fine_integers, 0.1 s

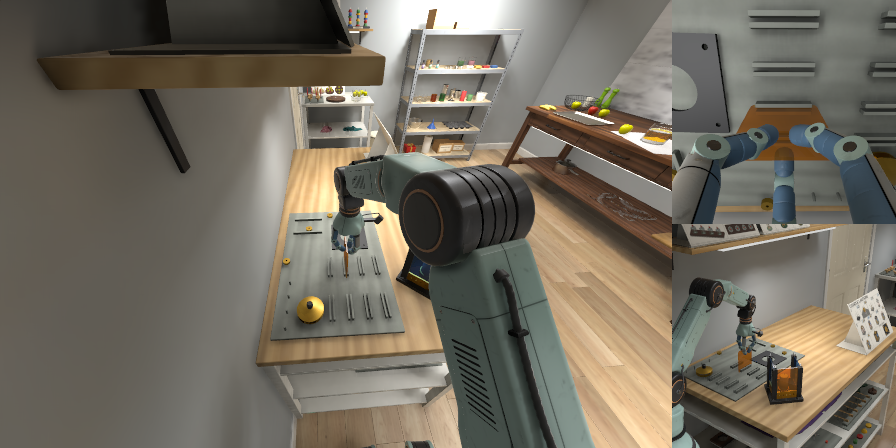R 553 126 114, 0 0 -100, -86 51 0, 13, tips 0 -14 147, 12 7 147, -13 8 147. Base. Head -5 41. Camera 57 203 657, 75 -6 -66, -8 -100 0
55341,12572,11375,15463,-27299,-23,1261,0,-1431,14671,1187,718,14714,-1263,758,14688,0,0,0,-786,7220

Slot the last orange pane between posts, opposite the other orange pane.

55345,12572,9075,15458,-27336,-14,284,0,-931,14671,687,418,14715,-763,458,14688,0,0,-1,-782,7220
